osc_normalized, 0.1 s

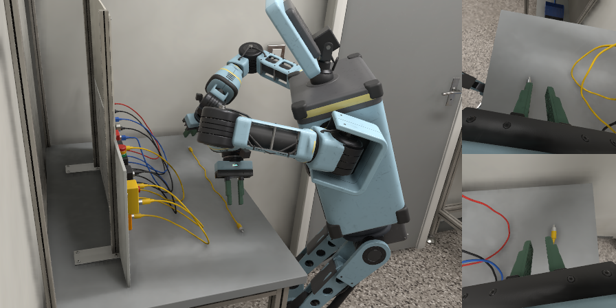R 530 -284 102, 42 -46 -78, -77 -64 -4, 23. L 320 165 92, -15 60 -79, 96 27 3, 24. Base. Camera 296 1383 848, 4 -90 -44, -99 -7 7

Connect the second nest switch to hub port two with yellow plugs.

[-0.008, -0.070, -0.056, -0.013, 0.011, -0.076, 0.57, -0.041, 0.014, -0.036, 0.007, 0.015, 0.088, 0.56, 0.000, 0.000, 0.000]
